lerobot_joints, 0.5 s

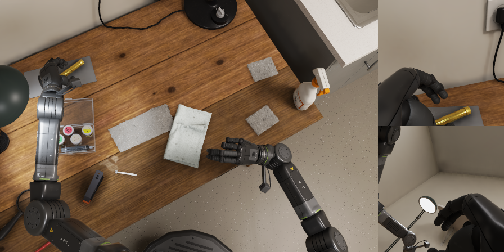R joints 47 17 -56 76 -20 65 61, 418 102 209, -10 98 -19, -31 15 94, 34, tips 15 22 124, 24 71 125, 6 72 126, -10 40 66, -21 39 60. L joints 24 56 1 73 40 -43 50, 572 627 126, 53 -16 -83, -58 -78 -22, 38, tips 15 -20 125, 24 -73 125, 6 -73 126, -10 -40 66, -22 -39 59. Torso joints 264. Camera 78 187 1426, 32 0 -95, 27 -96 8
{"right_j1.pos": 47.0, "right_j2.pos": 17.1, "right_j3.pos": -55.7, "right_j4.pos": 75.8, "right_j5.pos": -20.3, "right_j6.pos": 64.6, "right_j7.pos": 61.4, "right_grip.pos": 36, "right_thumb_x.pos": 14.7, "right_thumb_y.pos": 21.9, "right_thumb_z.pos": 124.5, "right_index_x.pos": 23.6, "right_index_y.pos": 71.0, "right_index_z.pos": 125.1, "right_middle_x.pos": 6.2, "right_middle_y.pos": 71.8, "right_middle_z.pos": 125.8, "right_ring_x.pos": -9.8, "right_ring_y.pos": 40.4, "right_ring_z.pos": 65.7, "right_little_x.pos": -21.0, "right_little_y.pos": 39.1, "right_little_z.pos": 59.9, "left_j1.pos": 23.8, "left_j2.pos": 55.7, "left_j3.pos": 0.7, "left_j4.pos": 73.1, "left_j5.pos": 40.3, "left_j6.pos": -43.3, "left_j7.pos": 50.1, "left_grip.pos": 39, "left_thumb_x.pos": 14.7, "left_thumb_y.pos": -20.3, "left_thumb_z.pos": 124.7, "left_index_x.pos": 23.9, "left_index_y.pos": -73.0, "left_index_z.pos": 125.5, "left_middle_x.pos": 6.1, "left_middle_y.pos": -73.0, "left_middle_z.pos": 125.5, "left_ring_x.pos": -9.7, "left_ring_y.pos": -40.1, "left_ring_z.pos": 65.6, "left_little_x.pos": -21.7, "left_little_y.pos": -38.9, "left_little_z.pos": 59.2, "t1.pos": 263.9}

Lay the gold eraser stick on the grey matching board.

{"done": true}
